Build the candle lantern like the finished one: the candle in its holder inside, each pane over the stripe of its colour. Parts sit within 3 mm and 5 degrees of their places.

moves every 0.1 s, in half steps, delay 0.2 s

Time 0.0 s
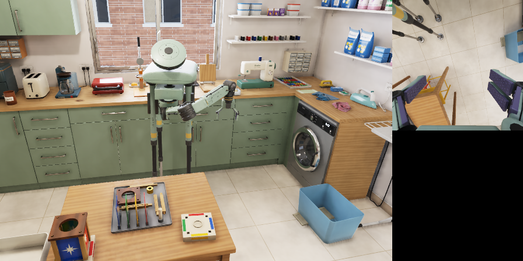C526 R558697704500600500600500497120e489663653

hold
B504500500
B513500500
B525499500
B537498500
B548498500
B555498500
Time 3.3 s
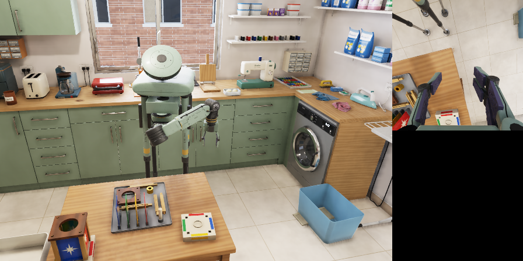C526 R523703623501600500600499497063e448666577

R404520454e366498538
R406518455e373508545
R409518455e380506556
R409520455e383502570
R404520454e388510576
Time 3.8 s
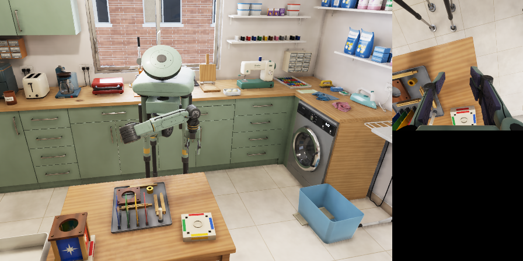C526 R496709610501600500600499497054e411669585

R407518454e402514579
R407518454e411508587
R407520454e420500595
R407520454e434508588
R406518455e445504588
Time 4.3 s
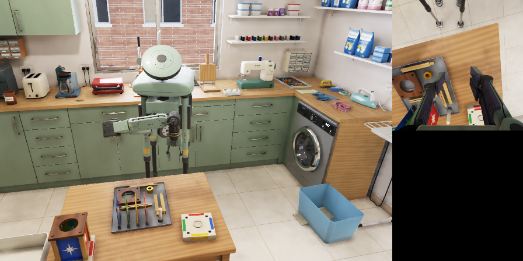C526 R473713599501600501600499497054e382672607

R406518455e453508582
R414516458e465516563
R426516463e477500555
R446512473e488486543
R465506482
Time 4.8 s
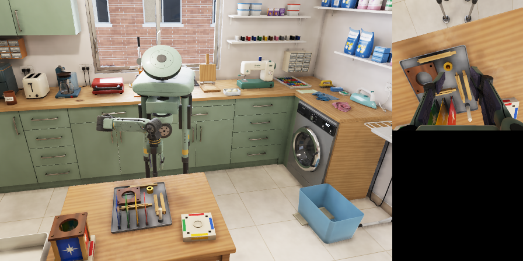C526 R447719587501600501600499497054e367675629

R484502491
hold
hold
hold
R501500499
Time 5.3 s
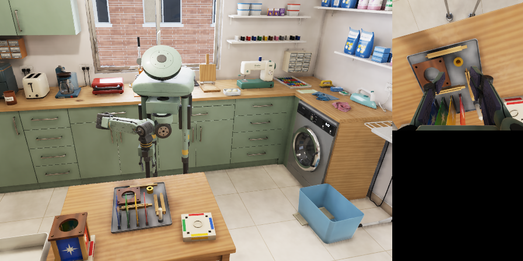C526 R436721582500600500600500497054e365674636

hold
hold
hold
R500510500
R501524501
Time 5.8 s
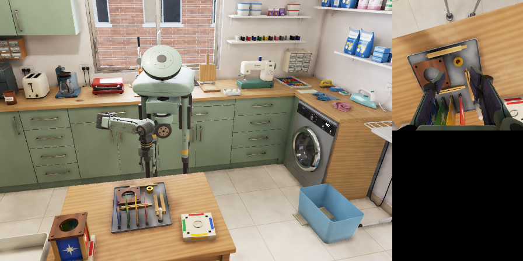C526 R436721581500600500600500497054e365674635

R501542501
R501560501
R503574500e493530499
R503578500
R501570501
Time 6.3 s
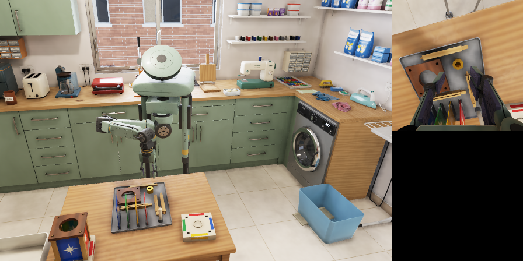C526 R437732582500600500600500497054e364679635

R501556501
R500536500
R500522500
hold
hold
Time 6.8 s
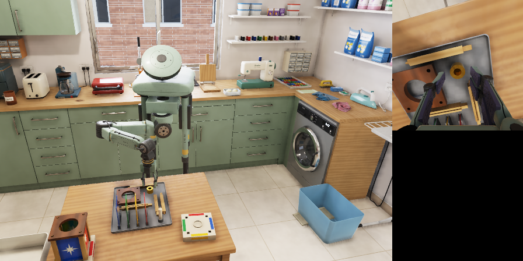C526 R437747582500600500600500497054e363687634

R500500500
hold
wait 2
R499508501
R499516501
R500520500
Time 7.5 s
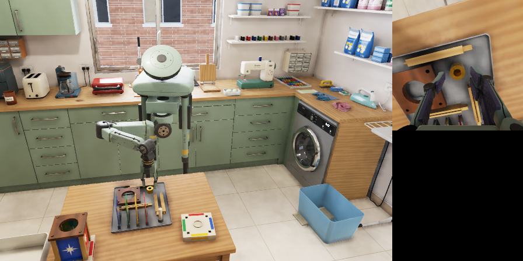C526 R437748582500600500600500497054e363687634

R500518500
R500522500
R500524500e500504500
R501520501
R500510500
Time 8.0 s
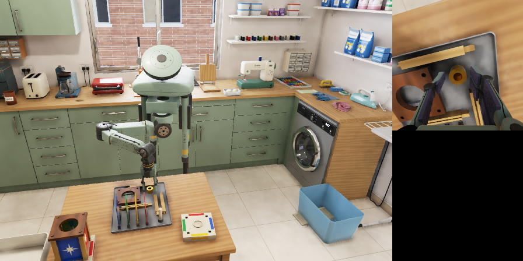C526 R437754582500600500600500497054e363690634

R500504500
R500502500
hold
R500500500500502500460
R500500500500502500460
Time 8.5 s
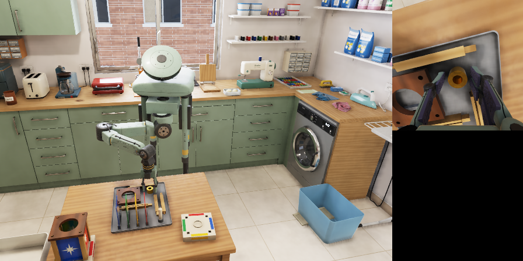C526 R437756582500600500600500497054e363691634

R500500500500500500460
R500500500500500500460
R500500500500500500460
hold
hold
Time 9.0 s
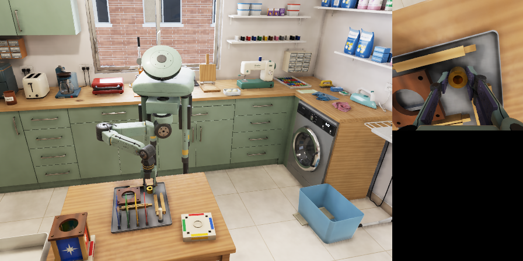C526 R437756582500600500600500496037e363691634

hold
hold
hold
R500494500
R500486500
R500474500
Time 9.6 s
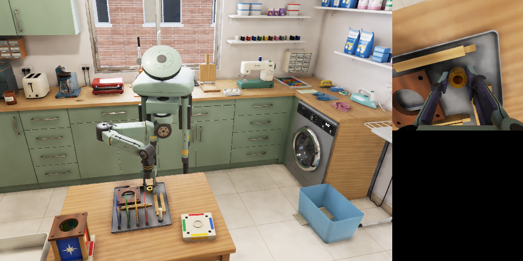C526 R437756582500600500600500496036e363691634

R503464497
R512462489
R524468476
R542476457
R557486443
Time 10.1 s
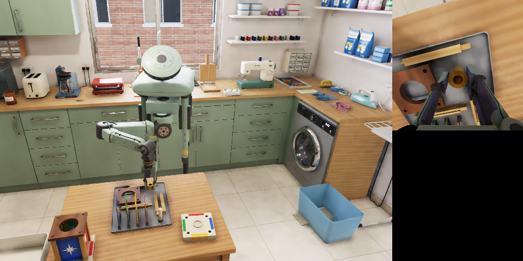C526 R439748580500600500600500496036e364688633

R567492431e549488410
R573496426e558488409
R573498426497500500500e564494415
R574498427e564498423
R576496425e573498426
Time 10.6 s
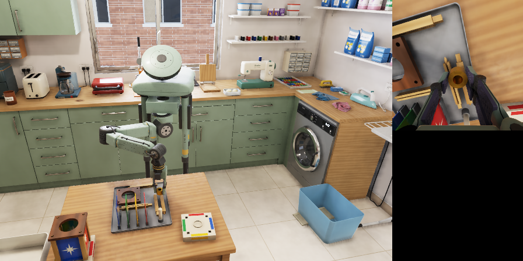C526 R455745563500600501600500496036e376684610

R574496424e576500431
R574498424e579500437
R573498426
R573498426
R574498424
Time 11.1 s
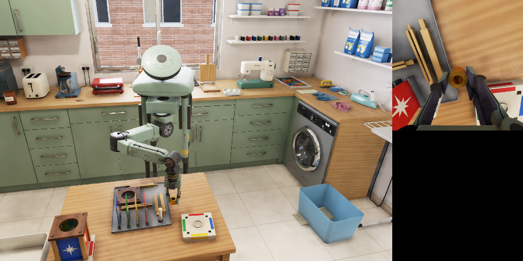C526 R476744543499600501600501496036e397684590

R573498426
R574498424e597500464
R567500429e592500473
R565500432e592506478
R551508446e579508485
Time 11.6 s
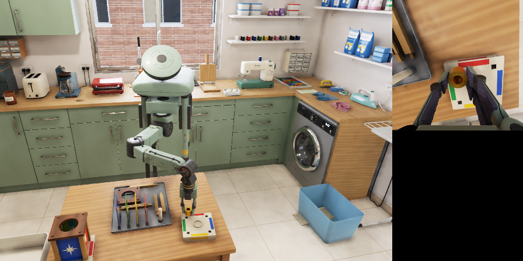C526 R496744522500600501600501496036e422685577

R535512461e556508492
R517512478e527506497
R505510491
R500506497
R499504499
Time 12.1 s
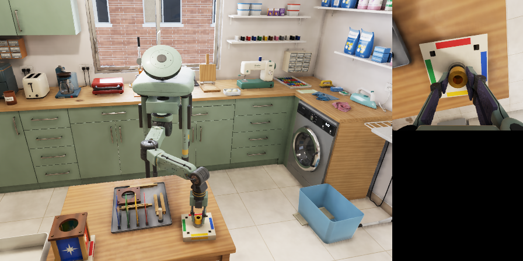C526 R507746511500600500600500496036e441687573

hold
hold
hold
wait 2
R500500503496500499500
R497502506487500499500
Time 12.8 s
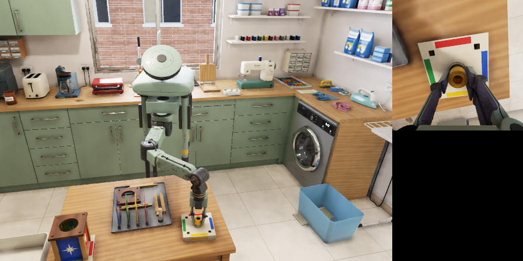C526 R507747511500600500600500496036e441688573

R497504506479500500500
R497504506477500501500
R500504506480498501500
R502504504486498501500
R499504501
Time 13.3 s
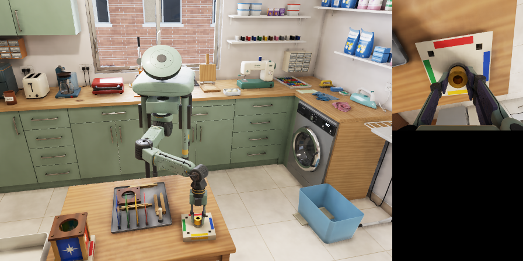C526 R506748513499599484600500496036e434686574

R500504500
R501506501
R501504501503500500500
R500502500506500500500
R500502500511500499500
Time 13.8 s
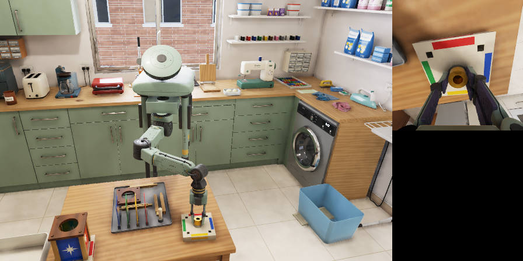C526 R506749513499598480600500497036e431687575

R500504497517500499500
R500504497520500499500e528502496
R500504497517500499500
R500504497514500499500
R500504497510500501500
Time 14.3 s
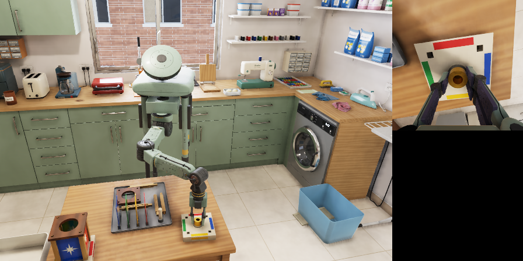C526 R506750512500600494600500497036e436688574

hold
hold
hold
R500504500500500500516
hold
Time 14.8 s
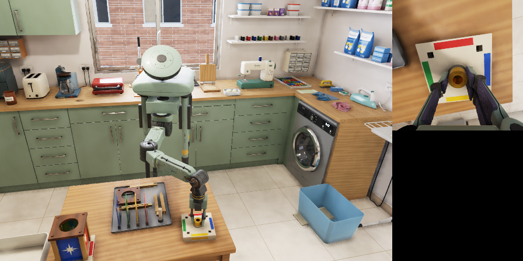C526 R506750512500600500600500497036e440689573

hold
hold
hold
hold
R500496500
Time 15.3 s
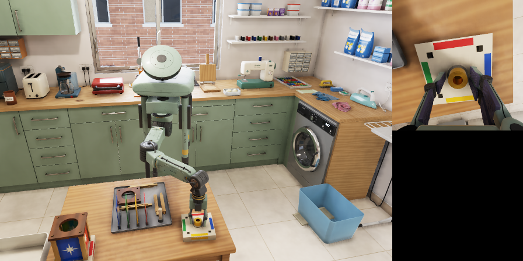C526 R506750512500600500600500497052e440689573

R500488500
R496478499500500500482
R489466501
R472462507
R451462512
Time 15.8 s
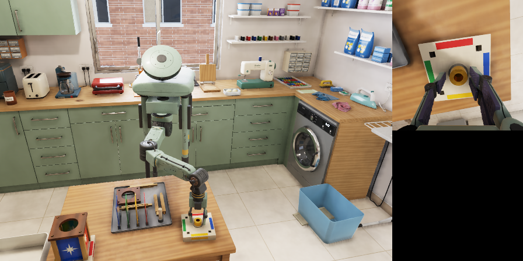C526 R506747512500600500600500497049e440688573

R429464516e429476516
R413470521e413478524
R405472525e408484530
R399472525e408486536
R402476525e417488538
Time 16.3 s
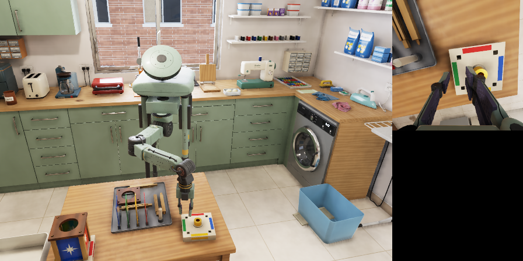C526 R488737516500600500600500497034e424683577

R403478523e423488541
R419486518500502500500e438492536
R437500513e453498528
R462510509
R482514505
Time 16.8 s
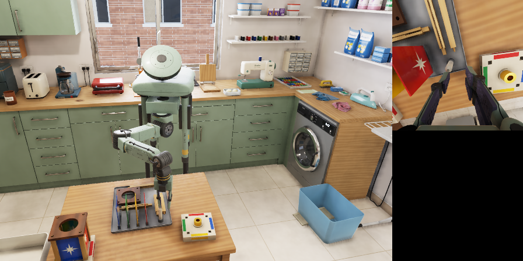C526 R463732523501600499600499496034e402679587

R493512502
R500506500
hold
hold
hold
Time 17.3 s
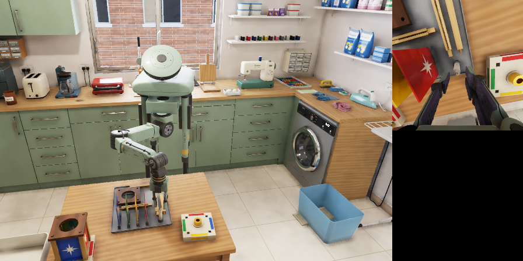C526 R460734523500600499600500496034e398681590

hold
R499510501
R496518502501498501500
R496524502
R500528500500500500500
R500536500
R500538500
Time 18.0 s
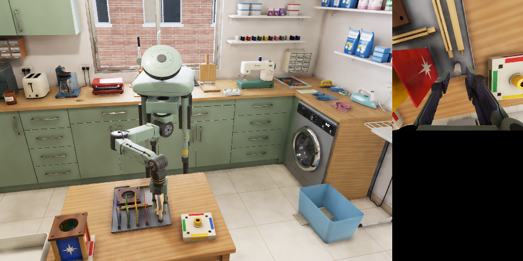C526 R459737524500600500600500497034e398682589

R500532500e496512502
R500520500e500502500
hold
R500502500
hold
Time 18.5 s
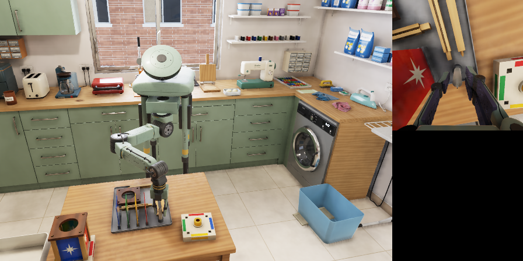C526 R459746524500600500600500497034e397686589

R499500499500500500479
hold
hold
hold
hold
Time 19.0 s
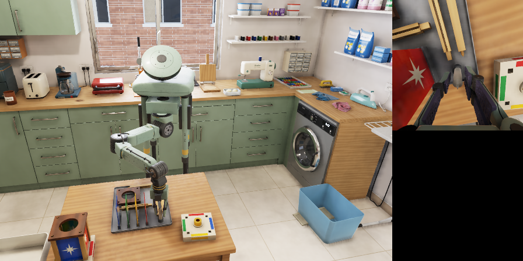C526 R459746524500600500600500497027e397686589

hold
hold
R500500500500500500495
hold
hold
hold
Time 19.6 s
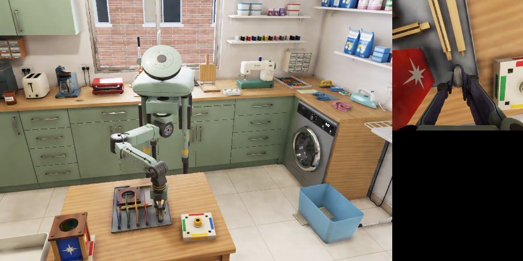C526 R459746524500600500600500497016e397686589

hold
R500494500
R501486501
R500474500
R500468500
R500460500
R506456500
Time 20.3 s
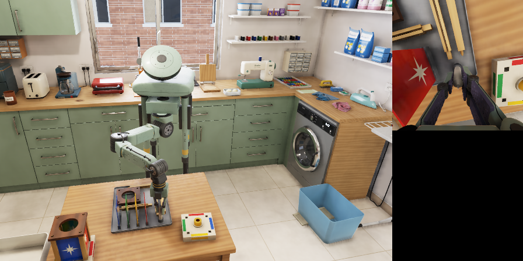C526 R459742524500600500600500497016e397685589

R517460496
R534466493e530476484
R556476486e547480475
R573484482e559492467
R587490479e573494464
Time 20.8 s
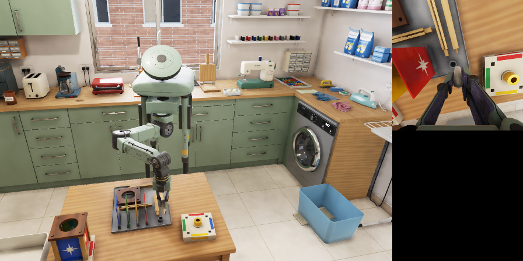C526 R464732522500600500600500497016e401680588

R592490476e579496466
R594490477e585498469
R595492478e591496471
R591496477e587500479
R578498479e579502485
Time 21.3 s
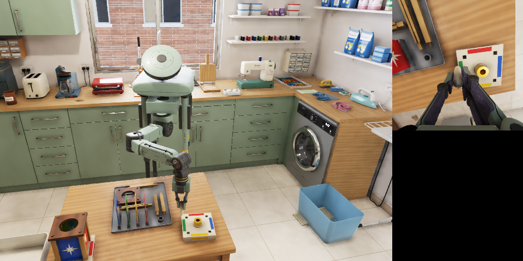C526 R486729517500600501600500497016e421678579

R560504484e559508491
R542510489e544504494
R521512495e518506498
R508510497e507506498
hold
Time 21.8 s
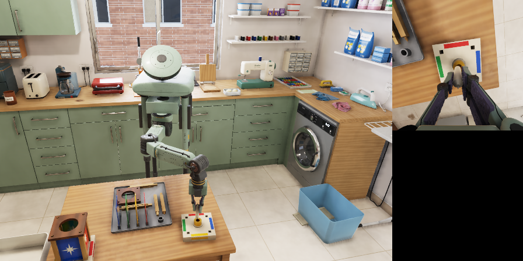C526 R506730512499600500600501497016e441679574

hold
hold
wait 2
R500502503
R500506503501500499500
R500508503
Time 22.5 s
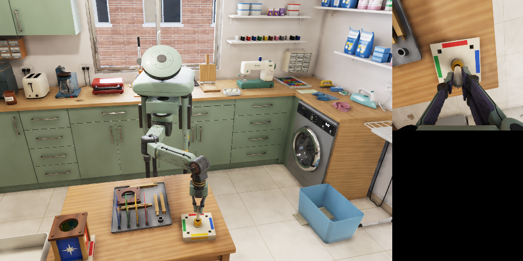C526 R507731512500600500600500497016e442679574

R499510501
R500510500501500501500
R500512500
R500512500500500500500
R500512500
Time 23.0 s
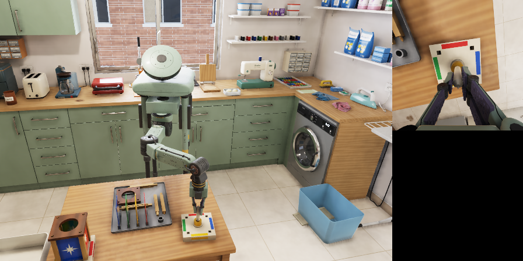C526 R506733512500600501600500497016e442681574

R500510500
R500510500
R500510500
R500512500
R500512500
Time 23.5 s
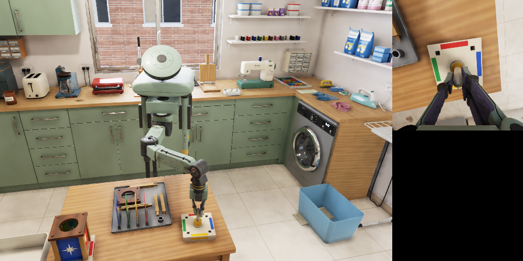C526 R507736512500600501600500497016e441682574

R500510500
hold
R500502500
hold
hold
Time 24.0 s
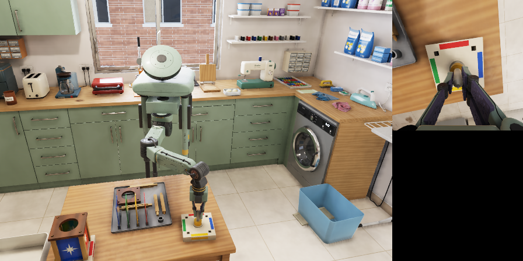C526 R507739512500600501600500497016e441684574

hold
R500500500500500500516
hold
hold
hold
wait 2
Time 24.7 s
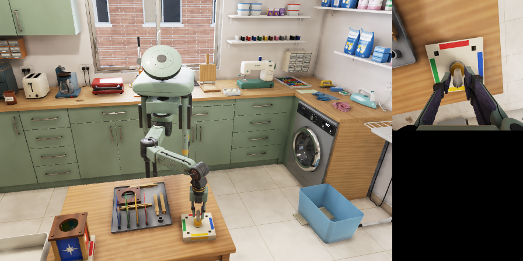C526 R507739512500600501600500497032e441684574

R500496500
R500488500
R500474500
R500462500
R497452503500500500493e500470506
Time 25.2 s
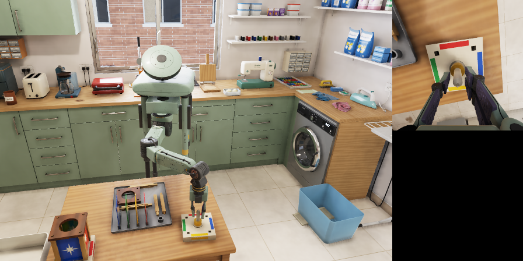C526 R507738512500600501600500497033e441684574

R492448509
R478454518499498501500
R463466532497496500500
R448480545496494499500
R436492558496494499500e402488525
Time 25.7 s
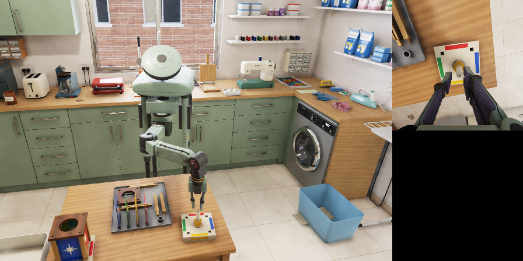C526 R504726514500600500600500497026e439677575

R428498567496492499500e393488535
R424500569497492500500e395494542
R424500569497492500500e402500546
R423502570497492500500e404500553
R424502569496492499500e411500557
